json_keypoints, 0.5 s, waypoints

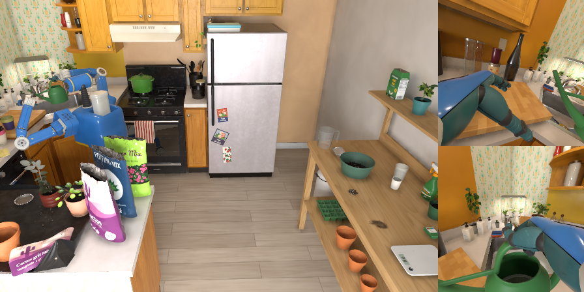R 535 -80 308, 58 41 -71, 71 -68 19, 0, tips 48 77 95, 20 42 80, 5 41 51. L 455 229 236, 44 -73 -53, -87 -48 -6, 96, tips 15 12 123, 21 -106 124, 4 -106 125. Base. Camera -1962 1717 1150, 37 -79 -48, -91 -42 0
{"right": {"points": [465.0, -128.8, 393.2, 527.6, -73.2, 306.6, 541.7, -86.8, 310.4], "thumb": [47.7, 77.2, 95.2], "index": [20.1, 41.8, 80.2], "middle": [4.5, 41.4, 51.1]}, "left": {"points": [402.4, 316.7, 298.9, 404.2, 201.2, 232.4, 505.6, 257.0, 239.3], "thumb": [15.1, 11.9, 123.1], "index": [21.2, -105.6, 124.3], "middle": [4.1, -106.2, 125.3]}, "base": [0.0, 0.0, 0.000]}

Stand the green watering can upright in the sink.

{"right": {"points": [464.9, -129.8, 394.8, 527.1, -74.2, 308.1, 541.3, -87.8, 311.8], "thumb": [40.7, 78.8, 96.4], "index": [21.7, 40.5, 68.7], "middle": [5.5, 44.0, 49.8]}, "left": {"points": [402.4, 316.4, 299.2, 404.2, 201.0, 232.4, 505.6, 256.9, 239.5]}, "base": [6.4, -10.3, -0.061]}
